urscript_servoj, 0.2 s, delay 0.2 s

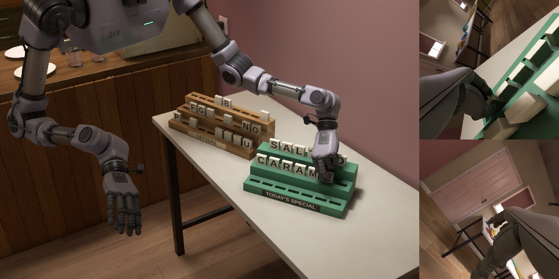R joints -22 16 126 145 50 -150, 422 -326 214, 38 -48 -79, 86 -13 49, 96, tips 15 -12 123, 26 105 124, 5 106 125, -16 106 122, -40 102 103. L joints 23 16 67 49 -70 -95, 571 329 101, 31 11 -94, -24 97 3, 8, tips 15 -35 125, 21 -58 125, 5 -58 126, -12 -43 56, -28 -41 51. Torso joints 645. Base. Camera 1185 -752 965, -62 59 -52, 70 71 -4
servoj([-0.3851, 0.2750, 2.1975, 2.5228, 0.8692, -2.6141]) # right
rq_move(0) # right
set_thumb([0.015, -0.012, 0.123]) # right
set_index([0.026, 0.105, 0.124]) # right
set_middle([0.005, 0.106, 0.125]) # right
set_ring([-0.016, 0.106, 0.122]) # right
set_little([-0.040, 0.102, 0.103]) # right
servoj([0.4005, 0.2823, 1.1630, 0.8638, -1.2288, -1.6584]) # left
rq_move(235) # left
set_thumb([0.015, -0.035, 0.125]) # left
set_index([0.021, -0.058, 0.125]) # left
set_middle([0.005, -0.058, 0.126]) # left
set_ring([-0.012, -0.043, 0.056]) # left
set_little([-0.028, -0.041, 0.051]) # left
set_torso([0.645])
set_base([0.000, 0.000, 0.0000])

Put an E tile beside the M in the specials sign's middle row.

servoj([-0.3843, 0.2742, 2.1974, 2.5229, 0.8697, -2.6151]) # right
servoj([0.4006, 0.2823, 1.1648, 0.8635, -1.2281, -1.6599]) # left
rq_move(243) # left
set_thumb([0.015, -0.036, 0.124]) # left
set_middle([0.005, -0.058, 0.125]) # left
set_little([-0.028, -0.040, 0.051]) # left
set_base([0.000, 0.000, 0.0004])
